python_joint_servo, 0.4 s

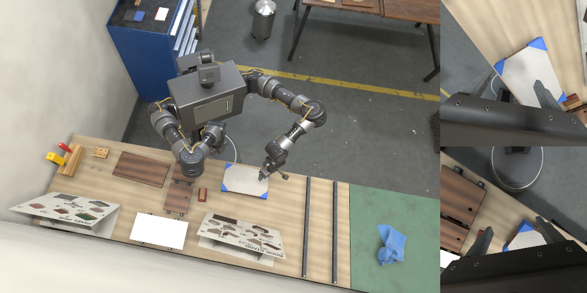R joints 111 -3 -99 140 -67 6 -139, 282 -41 178, 0 0 -100, -21 98 0, 90. L joints 112 21 -117 107 -66 15 7, 504 163 179, 0 0 -100, 22 -98 0, 90. Torso joints 732. Base. Camera 786 -252 1518, -36 16 -92, 38 92 1
right.servo_j([1.943, -0.053, -1.729, 2.446, -1.174, 0.102, -2.435])
right.gripper.move(0.090)
left.servo_j([1.963, 0.360, -2.036, 1.869, -1.159, 0.262, 0.124])
left.gripper.move(0.090)
torso.move(0.732)
base.move(0.000, 0.000, 0.000)

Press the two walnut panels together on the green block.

finish()
